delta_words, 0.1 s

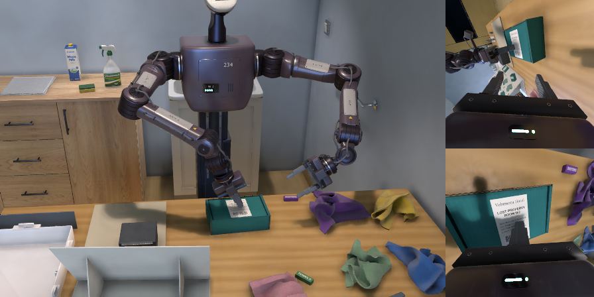R 70 980 1390, 42 91 7, 90 -42 14, 0. L 266 898 1386, -85 49 -19, 52 82 -23, 69. Base. Camera 1067, 0 48 88, 100 -1 0

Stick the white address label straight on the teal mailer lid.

R right 5 up 1 near 30 tipaway 0 open 1 L away 1 tipaway 0
